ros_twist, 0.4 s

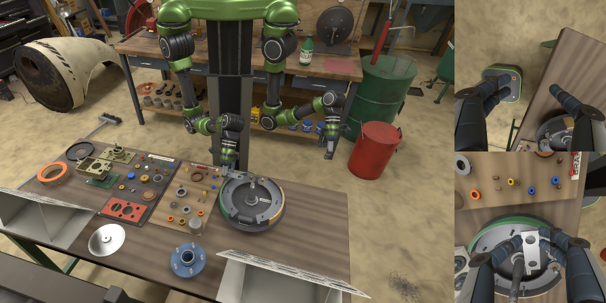R 442 17 137, 1 -1 -100, -97 24 -1, 23, tips 0 -20 145, 12 20 147, -12 20 146. L 306 454 168, 1 -1 -100, 100 0 1, 61, tips 0 40 145, 12 -39 147, -12 -39 147. Base. Camera 1226 71 998, -73 -5 -68, -6 100 -1

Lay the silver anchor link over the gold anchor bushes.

right_twist: {linear: {x: -0.061, y: 0.186, z: -0.041}, angular: {x: 0.00, y: 0.00, z: 0.00}}
right_gripper: {position: 0.009}
right_thumb: {thumb_x: 0.000, thumb_y: 0.000, thumb_z: 0.000}
right_index: {index_x: 0.000, index_y: 0.000, index_z: 0.000}
right_middle: {middle_x: 0.000, middle_y: 0.000, middle_z: 0.000}
left_twist: {linear: {x: 0.000, y: 0.000, z: 0.000}, angular: {x: 0.00, y: 0.00, z: 0.00}}
left_gripper: {position: 0.062}
left_thumb: {thumb_x: 0.000, thumb_y: 0.000, thumb_z: 0.000}
left_index: {index_x: 0.000, index_y: 0.000, index_z: 0.000}
left_middle: {middle_x: 0.000, middle_y: 0.000, middle_z: 0.000}
cmd_vel: {linear: {x: 0.000, y: 0.000}, angular: {z: 0.000}}
